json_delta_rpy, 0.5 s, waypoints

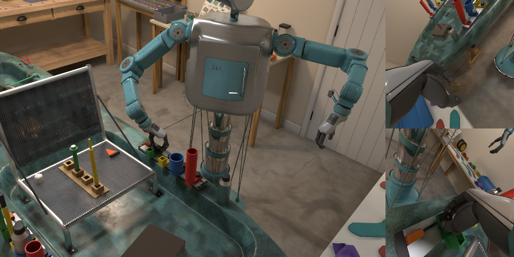R 327 -254 30, -1 0 -100, 1 100 0, 20, tips 15 29 124, 24 63 125, 6 65 125. L 364 459 245, -24 20 -95, -73 61 31, 40, tips 15 -19 124, 24 -74 125, 6 -74 126. Base. Camera 1652 123 1066, -82 -14 -55, -21 98 6

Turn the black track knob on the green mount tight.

{"right": {"position": {"x": 0.6, "y": 0.4, "z": -0.1}, "rotation": {"roll": 0.1, "pitch": 0.0, "yaw": -58.6}, "grip": 0.19, "thumb": {"thumb_x": 0.0, "thumb_y": 0.5, "thumb_z": 0.0}, "index": {"index_x": 0.3, "index_y": 0.5, "index_z": 0.0}, "middle": {"middle_x": 0.2, "middle_y": 0.8, "middle_z": 0.0}}, "left": {"position": {"x": 0.2, "y": 0.0, "z": -0.2}, "rotation": {"roll": 0.1, "pitch": 0.0, "yaw": 0.0}, "thumb": {"thumb_x": 0.1, "thumb_y": -0.5, "thumb_z": -0.4}, "index": {"index_x": 0.0, "index_y": -0.1, "index_z": 0.0}, "middle": {"middle_x": -0.1, "middle_y": 0.6, "middle_z": -0.5}}, "base": {"forward": 0.0, "left": -0.1, "turn_left": 0.0}}
